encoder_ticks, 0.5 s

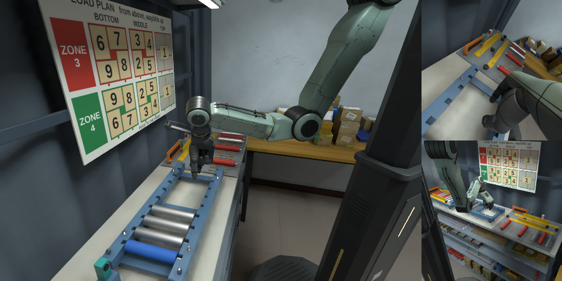R joints -75 15 90 -23 -111 107, 272 446 960, -17 17 -97, 76 -60 -24, 20, tips 19 29 149, 20 83 150, 8 52 89, -13 48 79. Torso joints 828. Base. Camera -343 676 1385, 83 -38 -41, -41 -91 2
1194,2218,3074,1781,780,3261,20,19,29,149,20,83,150,8,52,89,-13,48,79,828,0,0,2048

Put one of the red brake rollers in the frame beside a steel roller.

1313,2121,3164,1657,827,3112,19,19,29,149,20,83,149,8,52,90,-13,48,79,828,0,0,2048
